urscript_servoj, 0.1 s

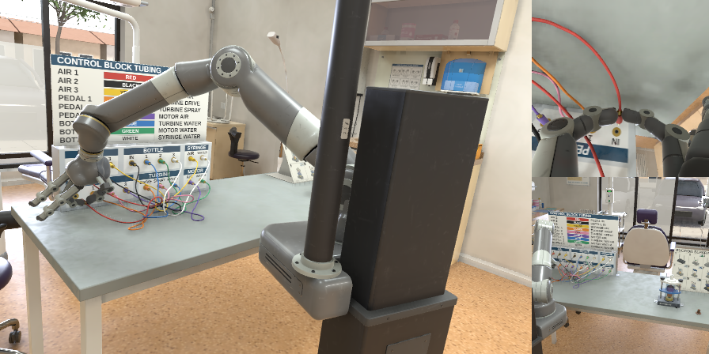R joints -37 49 19 74 -56 52 -51, 618 525 889, 41 9 -91, -36 93 -7, 5, tips 0 -16 157, 30 127 155, 0 12 161, -30 126 156. Torso joints 692. Base. Camera -573 540 1283, 87 -44 -24, -43 -90 10
servoj([-0.6430, 0.8519, 0.3356, 1.2914, -0.9769, 0.9088, -0.8966])
rq_move(247)
set_thumb([0.000, -0.016, 0.157])
set_index([0.030, 0.127, 0.155])
set_middle([0.000, 0.012, 0.161])
set_ring([-0.030, 0.126, 0.156])
set_torso([0.692])
set_base([0.000, 0.000, 0.0000])

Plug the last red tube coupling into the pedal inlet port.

servoj([-0.6425, 0.8653, 0.3346, 1.2670, -0.9755, 0.9191, -0.9082])
rq_move(255)
set_thumb([0.000, -0.001, 0.148])
set_index([0.030, 0.126, 0.155])
set_middle([0.000, -0.014, 0.143])
set_base([0.000, 0.000, -0.0001])
